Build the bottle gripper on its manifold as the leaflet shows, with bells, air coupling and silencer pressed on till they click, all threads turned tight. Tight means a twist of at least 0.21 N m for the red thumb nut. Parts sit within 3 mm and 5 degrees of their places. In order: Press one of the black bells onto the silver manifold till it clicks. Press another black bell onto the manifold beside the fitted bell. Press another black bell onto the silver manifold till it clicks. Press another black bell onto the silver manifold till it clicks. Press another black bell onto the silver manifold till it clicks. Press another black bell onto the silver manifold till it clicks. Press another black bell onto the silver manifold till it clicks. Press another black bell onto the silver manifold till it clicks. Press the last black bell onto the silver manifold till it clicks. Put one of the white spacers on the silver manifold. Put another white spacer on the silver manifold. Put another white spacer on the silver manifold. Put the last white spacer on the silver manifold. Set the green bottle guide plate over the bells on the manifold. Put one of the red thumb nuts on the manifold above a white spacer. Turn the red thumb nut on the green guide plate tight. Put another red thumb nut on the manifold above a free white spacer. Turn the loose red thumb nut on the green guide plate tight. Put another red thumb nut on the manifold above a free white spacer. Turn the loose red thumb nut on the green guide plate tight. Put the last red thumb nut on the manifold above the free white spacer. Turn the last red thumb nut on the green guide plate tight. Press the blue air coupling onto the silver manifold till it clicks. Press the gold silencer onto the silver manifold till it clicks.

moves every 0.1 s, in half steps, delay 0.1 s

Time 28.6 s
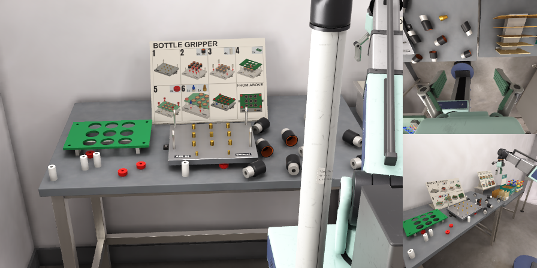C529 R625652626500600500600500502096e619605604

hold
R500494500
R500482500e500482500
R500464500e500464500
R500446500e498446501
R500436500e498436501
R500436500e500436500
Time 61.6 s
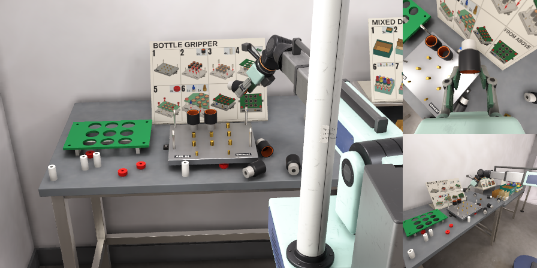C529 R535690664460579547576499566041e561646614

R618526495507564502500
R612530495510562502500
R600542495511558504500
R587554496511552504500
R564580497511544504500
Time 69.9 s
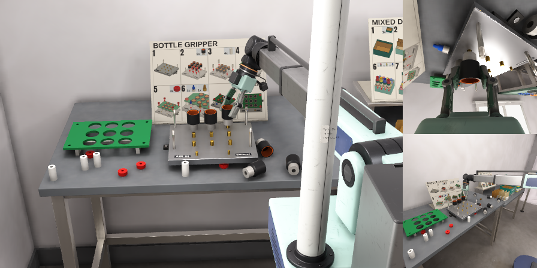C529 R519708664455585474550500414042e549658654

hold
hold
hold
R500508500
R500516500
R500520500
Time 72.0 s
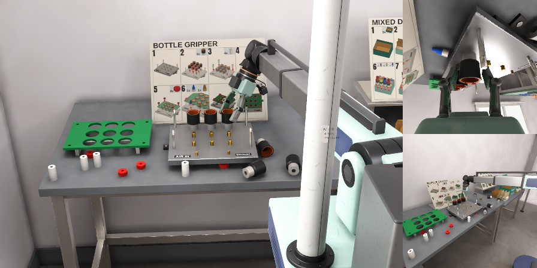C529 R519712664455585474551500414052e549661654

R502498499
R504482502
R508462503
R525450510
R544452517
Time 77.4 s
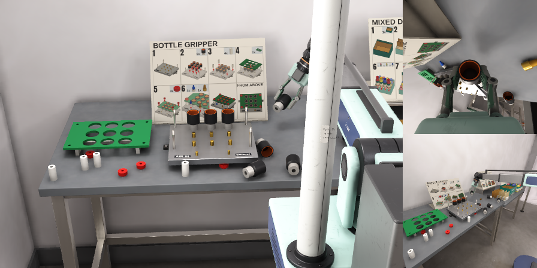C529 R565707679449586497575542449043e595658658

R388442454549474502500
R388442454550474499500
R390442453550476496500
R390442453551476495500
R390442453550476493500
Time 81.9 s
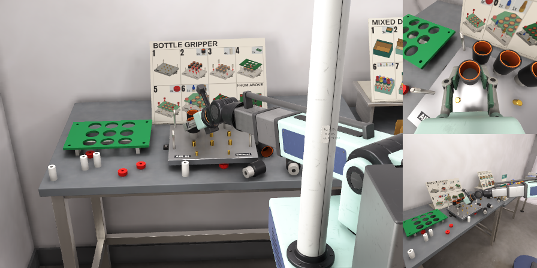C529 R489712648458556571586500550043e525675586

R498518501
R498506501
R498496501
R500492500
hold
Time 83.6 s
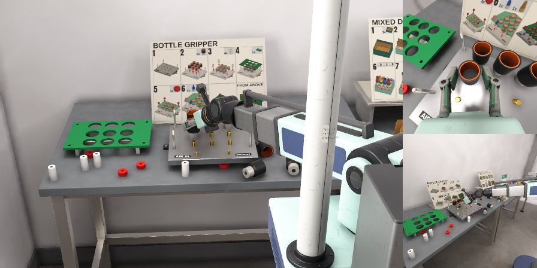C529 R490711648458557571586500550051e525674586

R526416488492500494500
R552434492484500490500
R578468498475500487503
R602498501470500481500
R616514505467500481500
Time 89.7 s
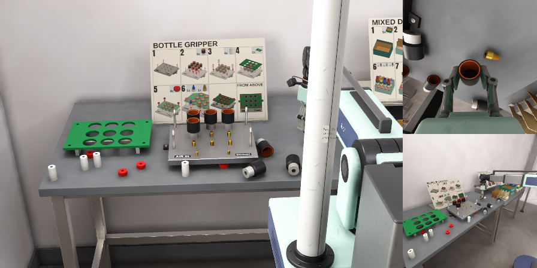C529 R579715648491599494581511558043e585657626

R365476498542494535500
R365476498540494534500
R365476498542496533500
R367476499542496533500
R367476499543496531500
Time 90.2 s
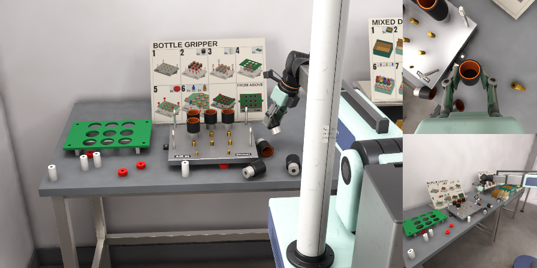C529 R551710648467592522575511565043e572656610

R367476499543496531500
R368474498545496530500
R374474499543498528500
R385478499539498527500
R398486499537498524500
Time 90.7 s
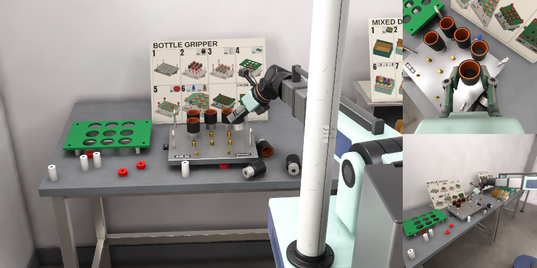C529 R522705648448571547571506570043e558661597

R418510500531498521500
R435530498526500517500
R460532500
hold
R496506501503500500500
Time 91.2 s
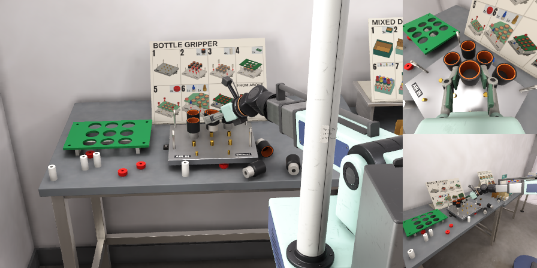C529 R505707648439551560571501571043e547673590

hold
R500500500
hold
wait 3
R500504500
R500510500
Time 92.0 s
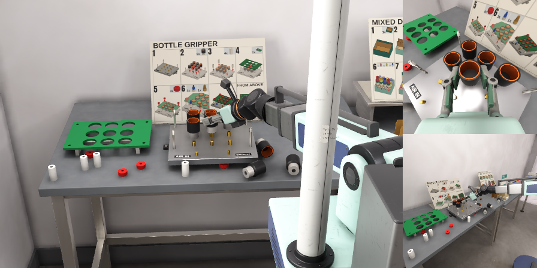C529 R504707648439550561571500571043e547674590

R499514498
R499514498
R499510498
R500506500
hold
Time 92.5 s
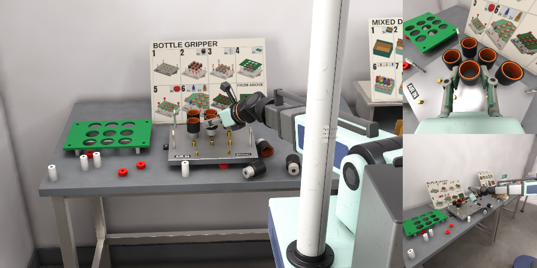C529 R504710648439550561571500571043e547676590

hold
R500508500
R500516500
R500520500
R500520500
R500516500
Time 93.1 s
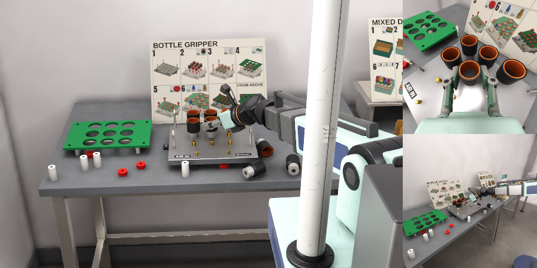C529 R504712648439550561570500571043e547678590

R500522500
hold
R500518500
R500506500
R499496498
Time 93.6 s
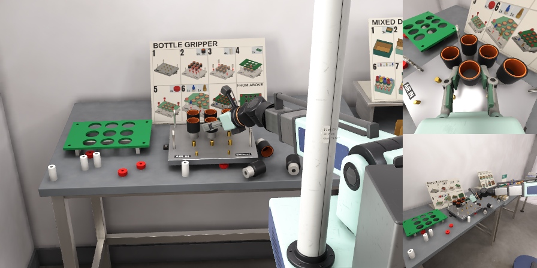C529 R504712648438549562571500571043e547679590

R499492498
hold
hold
hold
R500496500
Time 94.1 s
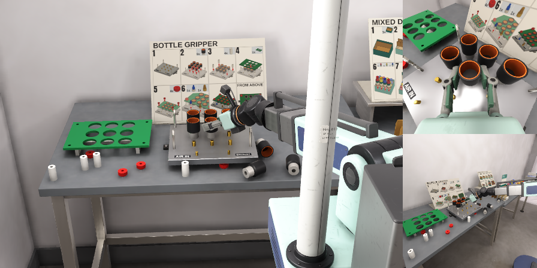C529 R504712648439550561571500571043e547678590

R500500500500498500510
R500500500500498500508
hold
hold
R502498499
R506480495
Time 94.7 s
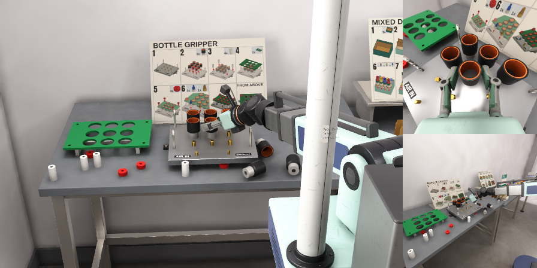C529 R504712648438550561570500571051e547678591

R514460488498502501500
R537446481485506508500
R563444474472510514500
R586462470459514520500
R597484468450516522503
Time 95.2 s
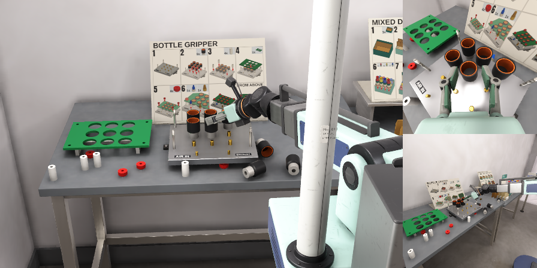C529 R509704645438552559572508569051e552670588

R609502466442520524500
R619510466436524524504
R626512462433528524500
R629512462432530522500
R629510462431532518500
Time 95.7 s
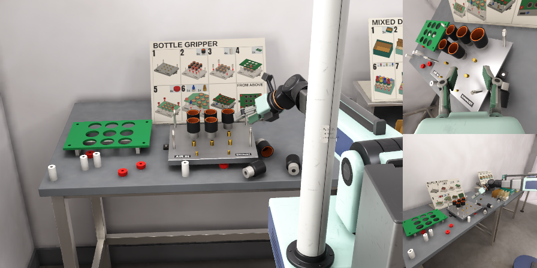C529 R533703638436563544576546546055e572664588

R629510462431532515500
R629510462431534512503
R630512461431534510500
R632512462432536507500
R632512462432538504500
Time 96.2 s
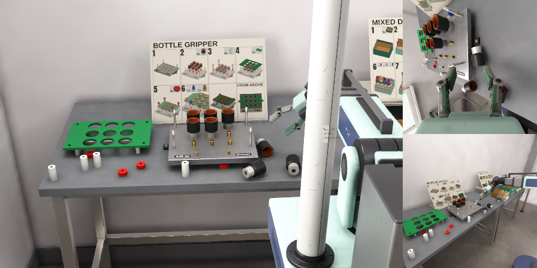C529 R561705629436572526574567497058e595661590

R629512462432538501500
R629512462432540498500
R629512462432540495503
R630510463432540493500
R629510462434540488500
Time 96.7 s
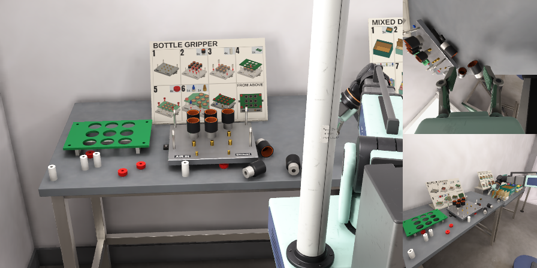C529 R589708620439579506564554445058e617660593

R626512465437540486500
R616514465442538485500
R603518472449534484500
R578534477457528487500
R553546485467522489500
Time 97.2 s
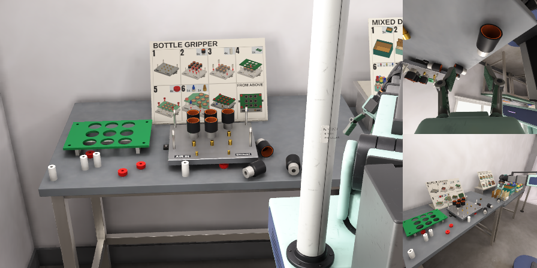C529 R614710612444582486545516412061e637661597

R530538492481512493500
R514522498490506495500
R504506499
hold
hold
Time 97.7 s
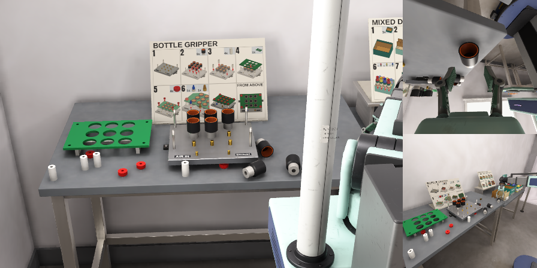C529 R622716610446582479536500407061e642666599

hold
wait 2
R500516500
R500534500500498500500
R500552500
R500558503
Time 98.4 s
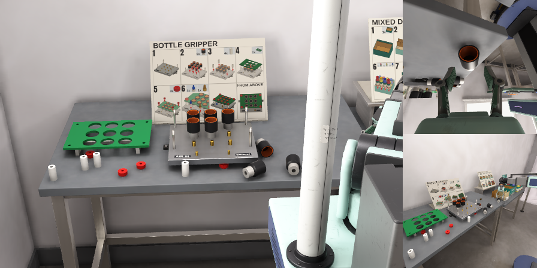C529 R622720610447582479537500407061e642668599

R500548500
R500530500
R500514500
R500506500500500500471
hold
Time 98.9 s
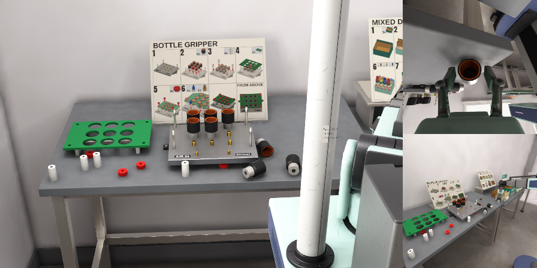C529 R621728610447582478537500407061e642676600

R500500500
hold
R498496501
R488482505507496502500
R474464510514490504500
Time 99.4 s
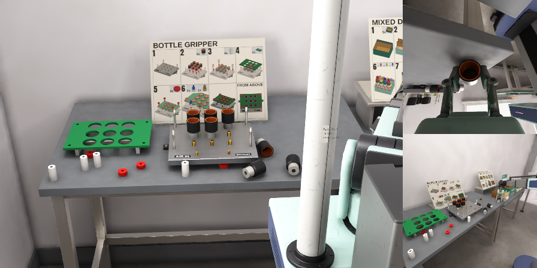C529 R621727610447582479537500407043e642676600

R443454520529480509500
R414452530543470513500
R393454538553462515500
R382454542560458514500
R380454541562458513500
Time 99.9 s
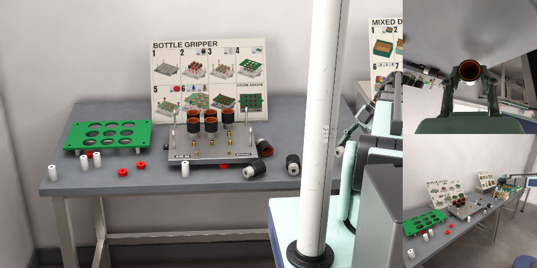C529 R606718616444582490553527420043e632668598

R378454543565458510500
R378454543565458507500
R378454543565458504500
R379454544565458502500
R379454544565458499500
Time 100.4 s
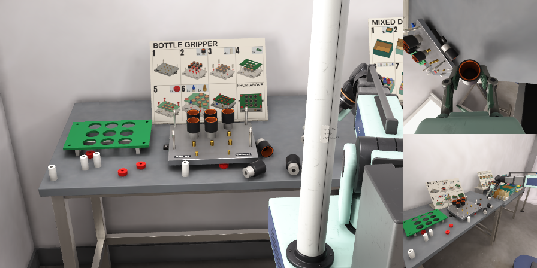C529 R580708625440580510571558461043e612661596

R379454544565460496500
R378454543566462493500
R378452543567462489500
R378452543568462486500
R379454544566464485500
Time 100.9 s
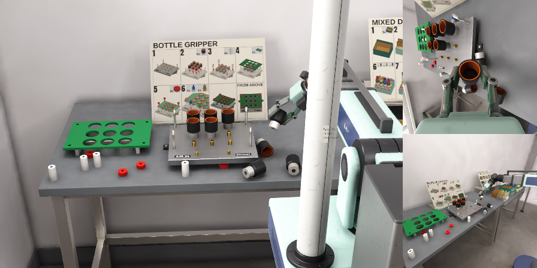C529 R554698635439574529579560514043e591655594

R381454543566466482500
R385458542564468479500
R391464539562470477500
R401480536557472477500
R414502532553476478500
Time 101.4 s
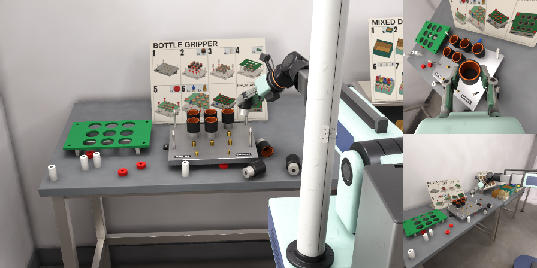C529 R529689644440565547577530556043e569652593

R439544524544480480500
R463578516537484484500
R485596508526490488500
R496590501516494491500
R500560500
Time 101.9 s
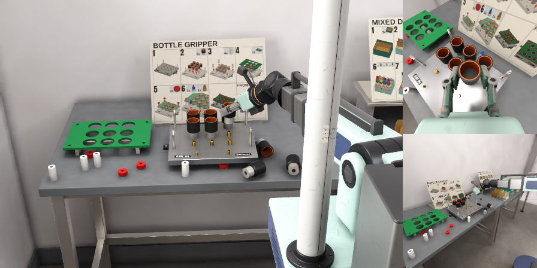C529 R519701648441558557571502570043e558663592

R500530500
hold
R500502500500500500500
hold
hold
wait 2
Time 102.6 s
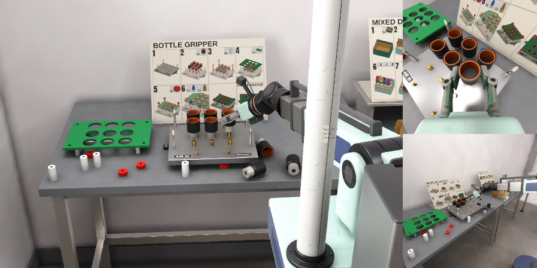C529 R519707648442557558571500571043e558670592

hold
R500504497
R500510497
R500514497
R500514500
R500510500
hold
